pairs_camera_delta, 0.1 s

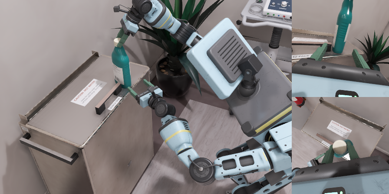R -125 -255 1486, -52 73 44, -25 -63 73, 40. L -38 -53 1520, -59 -53 61, 81 -42 42, 80. Camera 1858, -5 -76 -65

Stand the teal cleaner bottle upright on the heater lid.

R: position x=+0 y=+1 z=+1 rotation rx=+0.0 ry=+0.0 rz=+0.0 grip=-39 | L: position x=-20 y=-12 z=+22 rotation rx=+0.3 ry=-0.3 rz=+0.1
